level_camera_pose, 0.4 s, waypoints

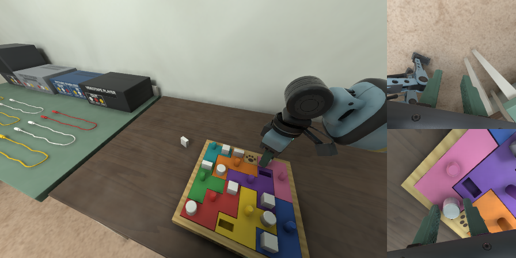R 230 331 245, -1 100 0, -78 0 -63, 37. L -504 267 -93, 1 100 0, -31 0 95, 31. Base. Head -3 40. Camera 379, 0 65 76, 100 0 0
R557583311499600500422500437037 L374567227501600500469500595031 B500500500 E500500

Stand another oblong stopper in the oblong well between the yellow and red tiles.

R550573314499600500421499439031 L374567227500600500468500595031
